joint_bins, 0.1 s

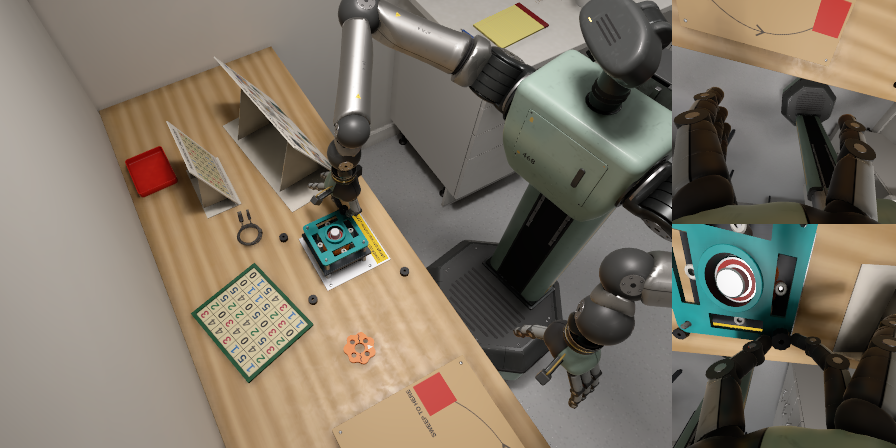R joints 125 52 -130 116 -73 12 -127, 473 -318 119, 0 -5 -100, 9 -99 5, 20, tips 0 -23 145, 23 102 129, 0 15 148, -23 104 128. L joints 151 47 -132 120 -78 36 -118, 439 282 277, 0 0 -100, 0 -100 0, 126, tips 0 76 145, 23 -74 147, 0 -74 147, -23 -74 147. Torso joints 698. Base. Camera 887 263 1222, -29 -43 -86, -80 60 -4

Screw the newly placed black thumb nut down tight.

124 129 133 125 124 130 170 10 128 129 128 128 128 128 128 127 127 128 128 128 128 128 128 128 128 128 128 255 128 128 128 128 128 128 128 128 128 128 128 128 128 128 128 128
